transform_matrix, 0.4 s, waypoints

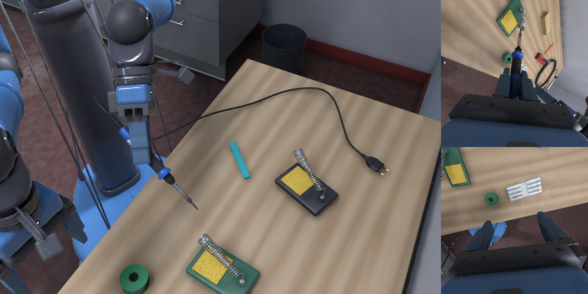R 545 -326 1069, 10 -1 -100, 32 -95 4, 94. L 467 -117 1073, 52 -36 -78, 63 -45 63, 22. Camera 902 -298 1622, -50 41 -76, 64 77 -1
right matrix: 0.944 0.316 0.096 0.545 0.318 -0.948 -0.009 -0.326 0.088 0.039 -0.995 1.069; gripper: 0.094
left matrix: 0.577 0.628 0.522 0.467 0.817 -0.454 -0.356 -0.117 0.014 0.632 -0.775 1.073; gripper: 0.022

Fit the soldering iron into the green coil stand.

right matrix: 0.941 0.323 0.103 0.545 0.325 -0.946 -0.005 -0.325 0.096 0.038 -0.995 1.069
left matrix: 0.561 0.638 0.527 0.485 0.828 -0.441 -0.348 -0.142 0.010 0.631 -0.776 1.049; gripper: 0.000
